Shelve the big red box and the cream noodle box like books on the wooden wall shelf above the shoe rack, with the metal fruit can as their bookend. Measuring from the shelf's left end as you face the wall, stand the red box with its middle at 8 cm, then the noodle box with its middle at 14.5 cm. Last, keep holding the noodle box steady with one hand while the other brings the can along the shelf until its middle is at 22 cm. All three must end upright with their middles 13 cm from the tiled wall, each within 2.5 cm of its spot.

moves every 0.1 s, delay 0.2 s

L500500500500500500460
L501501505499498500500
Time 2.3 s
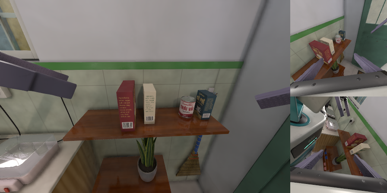C524 R543526269437560549529460587128e626546217 L464517299565553554567494426128e374540258

L503504514498496501500
L506507526497492503500
L509509538495488503500
L510510544494485503500
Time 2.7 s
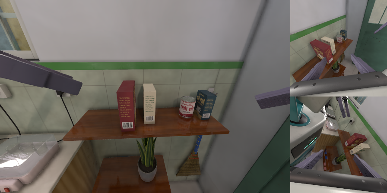C524 R543526269437560549529460587128e626546218 L465518303562555556570493429091e374538258

L510511547494484504500
L510511548494483504500
L510511548494483503500
L510511548494483503500e529450514
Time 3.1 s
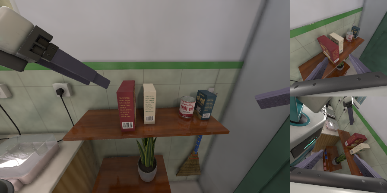C524 R543526269437560549529460587128e626546217 L469523322545565562584492447088e378522256

L510511548494483504500e531458531
L511511548495483504500e533467542
L511511548495484503500e534475546
L510510547494484503500e537481547
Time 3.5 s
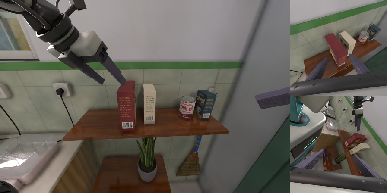C524 R543526269437560549529460587128e626546218 L473528343524573564595494471088e391499263

L509510547494483503500e540486547
L509510543495485503500e538493543
L508509536496488503500e532499537
L505505525497491502500e523502527
